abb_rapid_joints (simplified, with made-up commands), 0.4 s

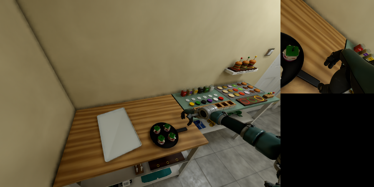R joints 26 73 -44 82 73 -36 5, 532 -473 985, -2 0 -100, 100 1 -2, 47, tips 15 16 124, 23 78 125, 7 78 125, -10 40 66, -22 39 60. Torso joints 881. Base. Head -14 37. Camera 137 -28 1616, 77 -19 -61, -25 -97 0
MoveAbsJ [26.5,72.7,-43.5,81.7,73.1,-36.3,5.3], v10, fine, tool0;
g_MoveTo 47.0;
Set_thumb [15.4,15.9,124.5];
Set_index [23.4,77.9,125.2];
Set_middle [6.8,77.8,125.1];
Set_ring [-10.0,40.1,65.8];
Set_little [-21.7,38.6,59.5];
Set_torso [880.9];
Set_base [0.0,0.0,0.0];
Set_head [-14.2,37.3];

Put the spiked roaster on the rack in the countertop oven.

MoveAbsJ [26.1,71.5,-43.8,80.1,73.0,-35.4,4.4], v40, fine, tool0;
g_MoveTo 47.1;
Set_thumb [15.5,15.8,124.5];
Set_index [23.4,78.0,125.2];
Set_ring [-10.0,40.1,65.3];
Set_little [-21.5,38.6,59.6];
